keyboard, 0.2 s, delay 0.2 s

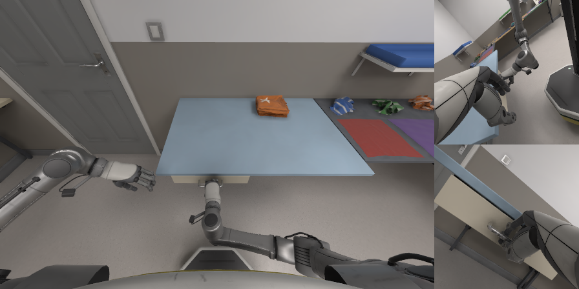R -33 709 345, 0 81 59, -1 -59 81, 0, tips 19 52 126, 29 56 132, 5 46 130, -11 53 129. L -290 531 249, 18 98 2, -98 18 -9, 50, tips 13 -18 134, 25 -84 135, 6 -84 135, -12 -84 131. Base. Head 0 48. Camera 1382, 0 74 67, 100 0 0

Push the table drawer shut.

R> r1 s2 thumb -5 -26 12 index 2 17 6 middle 1 15 4 ring 0 11 1 L> x1
